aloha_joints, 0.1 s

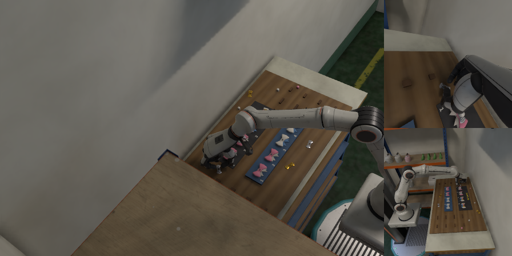R joints -20 25 83 12 47 -47, 690 316 865, -3 5 -100, 75 66 1, 6, tips 24 47 155, 25 87 157, 9 62 105, -14 57 94, -31 55 84. Torso joints 318. Base. Camera 72 996 2332, 45 -42 -79, -78 -62 -12
[-0.346, 0.432, 1.452, 0.216, 0.812, -0.823, 0.05, 0.024, 0.047, 0.155, 0.025, 0.087, 0.157, 0.009, 0.062, 0.105, -0.014, 0.057, 0.094, -0.031, 0.055, 0.084, 0.318, 0.000, 0.000, 0.000]

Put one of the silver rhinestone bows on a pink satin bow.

[-0.349, 0.436, 1.454, 0.219, 0.805, -0.821, 0.05, 0.024, 0.046, 0.155, 0.025, 0.086, 0.157, 0.009, 0.063, 0.105, -0.014, 0.057, 0.094, -0.030, 0.055, 0.084, 0.318, 0.000, 0.000, 0.000]
